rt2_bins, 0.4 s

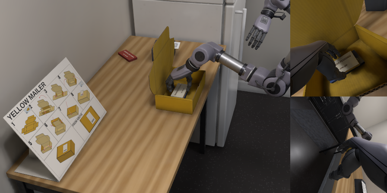R 387 -174 956, 34 19 -92, -30 95 9, 79, tips 15 0 124, 25 94 125, 5 94 125, -15 95 122, -37 90 108. L 556 291 895, 0 0 -100, -97 -25 0, 57, tips 14 -12 124, 24 -83 125, 5 -85 125, -14 -85 122, -35 -79 109. Base. Camera -153 1476 1809, 50 -65 -57, -82 -57 -7

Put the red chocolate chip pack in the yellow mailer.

0 115 120 128 128 128 128 0 128 122 127 129 134 127 128 135 128 127 135 128 126 134 126 101 145 173 128 128 128 17 128 140 128 129 117 128 128 117 128 127 117 128 125 115 125 128 128 128
